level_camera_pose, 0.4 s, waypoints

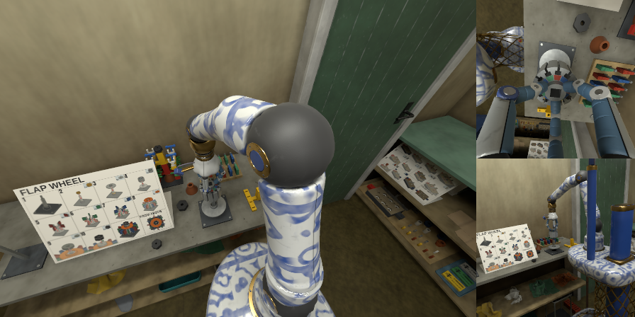R -103 543 402, -1 100 1, 6 -1 100, 27, tips 0 -22 145, 19 11 145, -18 10 144. Base. Camera 748, 0 72 70, 100 0 0
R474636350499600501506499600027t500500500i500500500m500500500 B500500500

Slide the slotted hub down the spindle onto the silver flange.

R475640350499600502509498600012t500524487i469483478m530483479
